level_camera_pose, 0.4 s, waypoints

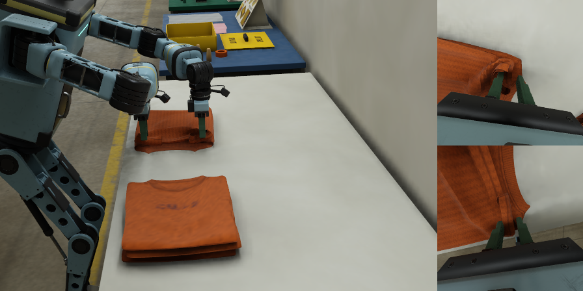R -277 735 1719, 0 100 -3, 5 -3 -100, 28. L -81 734 1725, -1 100 -5, 5 -5 -100, 28. Base. Camera 1584, -1 41 91, 100 3 0
R431684680500600497505497400028 L480684681499600495505495400028 B500500500

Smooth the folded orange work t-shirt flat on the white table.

R431678678500600496505496400028 L480678680499600494505494400028 B500499500
